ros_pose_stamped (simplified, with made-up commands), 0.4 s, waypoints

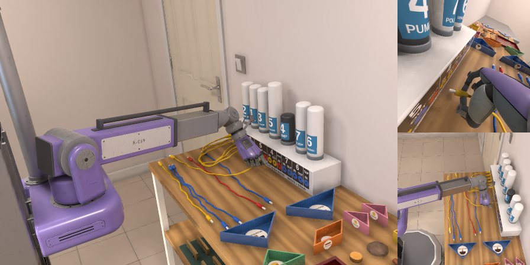R 743 134 31, 28 12 -95, -2 -99 -13, 0, tips 17 37 104, 23 58 104, 7 33 70, -8 29 64, -17 31 56. Base. Camera -8 -1036 767, 37 85 -38, 89 -44 -11
pose: {position: {x: 0.7430, y: 0.1343, z: 0.0313}, orientation: {x: -0.988, y: 0.021, z: -0.140, w: 0.062}}
gripper: {position: 0.0000}
thumb: {thumb_x: 0.0171, thumb_y: 0.0366, thumb_z: 0.1042}
index: {index_x: 0.0232, index_y: 0.0582, index_z: 0.1035}
middle: {middle_x: 0.0070, middle_y: 0.0326, middle_z: 0.0698}
ring: {ring_x: -0.0077, ring_y: 0.0288, ring_z: 0.0637}
little: {little_x: -0.0169, little_y: 0.0310, little_z: 0.0561}
base: {forward: 0.0000, left: 0.0000, turn_left: 0.000}

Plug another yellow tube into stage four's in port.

pose: {position: {x: 0.7430, y: 0.1298, z: 0.0293}, orientation: {x: -0.991, y: 0.062, z: -0.109, w: 0.053}}
thumb: {thumb_x: 0.0196, thumb_y: 0.0487, thumb_z: 0.0961}
index: {index_x: 0.0215, index_y: 0.0455, index_z: 0.0948}
middle: {middle_x: 0.0069, middle_y: 0.0322, middle_z: 0.0692}
ring: {ring_x: -0.0080, ring_y: 0.0292, ring_z: 0.0627}
little: {little_x: -0.0162, little_y: 0.0310, little_z: 0.0564}
base: {forward: -0.0001, left: 0.0001, turn_left: 0.000}
